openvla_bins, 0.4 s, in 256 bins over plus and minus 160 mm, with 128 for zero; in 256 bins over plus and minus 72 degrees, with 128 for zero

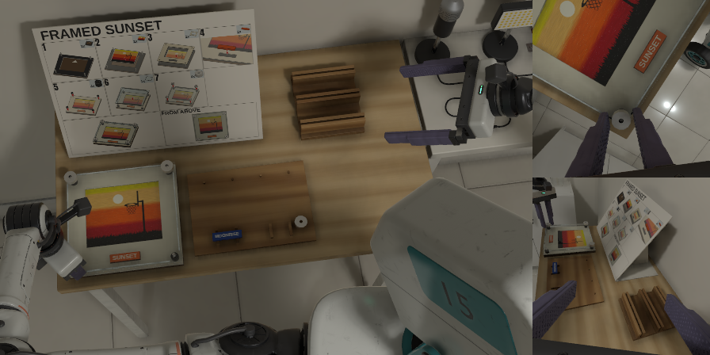R 240 -132 1207, -81 0 59, 27 -89 37, 128. L -382 173 1322, 0 39 92, 73 63 -27, 34. Base. Camera 2131, 0 -38 -92

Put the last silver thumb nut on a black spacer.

128 128 128 128 128 128 254 134 121 117 126 126 127 68 128 128 128
